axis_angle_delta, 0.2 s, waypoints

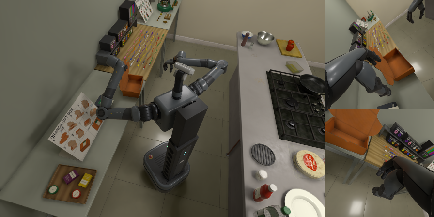R 523 -296 1037, 0 0 -100, 91 41 0, 36, tips 17 21 123, 26 73 124, 6 73 125, -15 74 121. L 518 172 1196, 0 0 -100, -77 64 0, 84, tips 17 3 123, 28 -97 125, 6 -97 125, -17 -97 121. Base. Camera -534 587 2161, 48 -40 -78, -56 -82 7

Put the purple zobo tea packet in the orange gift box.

right position: -0.1 0.0 0.0; rotation: 0.36 -0.93 -0.08 0.1; gripper: 3.6; thumb: 0.0 0.0 0.0; index: 0.0 0.0 0.0; middle: 0.0 0.0 -0.1; ring: 0.0 0.0 0.0
left position: 0.0 0.0 0.0; rotation: 0.85 -0.52 0.11 0.1; thumb: 0.0 0.0 0.0; index: 0.0 0.0 0.0; middle: 0.0 0.1 0.0; ring: 0.0 0.0 0.0
base: 0.0 0.0 5.5
